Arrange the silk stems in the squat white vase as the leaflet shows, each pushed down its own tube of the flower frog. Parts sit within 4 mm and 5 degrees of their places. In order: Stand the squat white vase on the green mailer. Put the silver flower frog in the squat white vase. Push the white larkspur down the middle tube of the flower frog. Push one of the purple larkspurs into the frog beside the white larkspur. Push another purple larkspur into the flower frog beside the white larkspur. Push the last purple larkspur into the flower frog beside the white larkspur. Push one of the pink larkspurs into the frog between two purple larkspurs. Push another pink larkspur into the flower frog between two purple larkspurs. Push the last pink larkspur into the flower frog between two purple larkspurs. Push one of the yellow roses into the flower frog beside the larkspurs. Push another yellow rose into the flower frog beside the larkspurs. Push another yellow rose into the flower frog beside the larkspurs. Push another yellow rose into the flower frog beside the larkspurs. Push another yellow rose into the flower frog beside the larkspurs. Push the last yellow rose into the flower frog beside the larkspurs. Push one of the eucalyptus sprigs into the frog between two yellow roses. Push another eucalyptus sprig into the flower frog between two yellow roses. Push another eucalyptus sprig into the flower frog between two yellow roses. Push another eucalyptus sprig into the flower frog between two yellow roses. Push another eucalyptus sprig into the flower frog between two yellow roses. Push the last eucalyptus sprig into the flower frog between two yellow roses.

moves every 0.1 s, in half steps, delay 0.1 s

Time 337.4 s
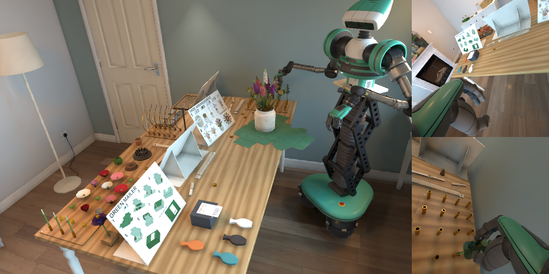C530 R630740875499600501440498580020t514528624i524562626m506563625r490540562l479540556e718695810 L649705610500600500595500532028t515475624i524432626m506431625r490460566l479461560e753684613

R502446500t503516496r500500497l500500498
R502452500l500500498
R500464500r500501497l500501498
R498480500
hold
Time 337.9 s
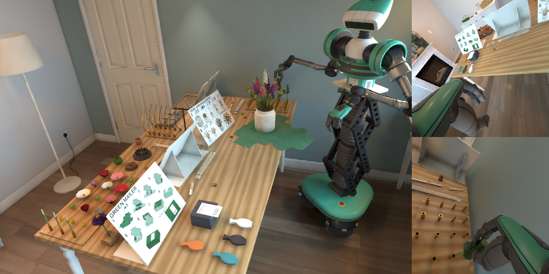C530 R630729875499600501440498580019t514528624i524562626m506563625r490540558l479541552e719694812 L649705610500600500595500532028t515475624i524432626m506431625r490460566l479461560e753684613

R500498500t503517495m500493497r500501499l500501499
hold
R500498498
R499486488502500498500r500502499
R498474474504500496500
R496472444507502489500e508500497
